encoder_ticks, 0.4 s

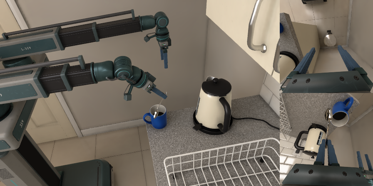R joints 2 67 67 13 -56 -30, 721 -156 214, 57 16 -81, -37 93 -8, 8. L joints 0 151 191 0 -90 0, 794 170 168, 0 0 -100, 0 100 0, 80. Torso joints 828. Camera 622 -814 801, 1 77 -64, 98 -12 -14
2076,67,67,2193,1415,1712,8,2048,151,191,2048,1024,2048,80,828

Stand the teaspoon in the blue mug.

2043,58,58,2249,1484,1755,0,2048,152,191,2048,1024,2048,80,828
